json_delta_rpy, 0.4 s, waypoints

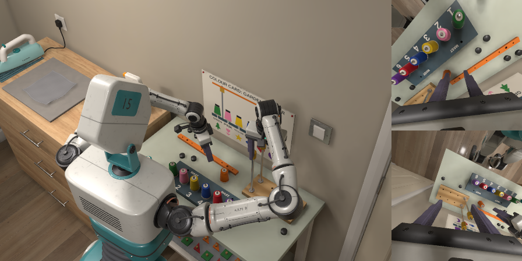R 442 -310 327, 8 1 -100, -14 99 0, 90. L 508 -18 127, 13 -11 -99, 63 78 -1, 44. Base. Camera -547 -761 1554, 57 43 -70, 56 -83 -6

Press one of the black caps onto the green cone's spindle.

{"right": {"position": {"x": 0.1, "y": 0.2, "z": 0.0}}, "left": {"position": {"x": 79.7, "y": 98.4, "z": -10.0}, "rotation": {"roll": -0.2, "pitch": -0.6, "yaw": 27.5}}}
